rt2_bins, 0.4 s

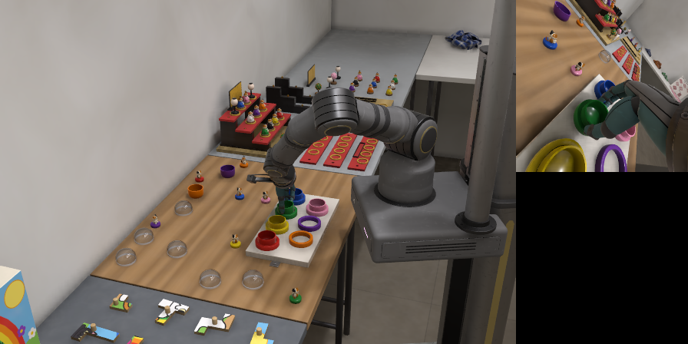R 343 -179 49, 0 0 -100, -36 -93 0, 45, tips 13 10 105, 17 68 106, 4 67 106. Base. Camera 455 1305 936, -2 -89 -46, -100 4 -3

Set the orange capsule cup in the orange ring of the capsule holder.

0 163 106 141 128 128 162 45 128 120 128 128 136 128 128 137 128 128 128 128
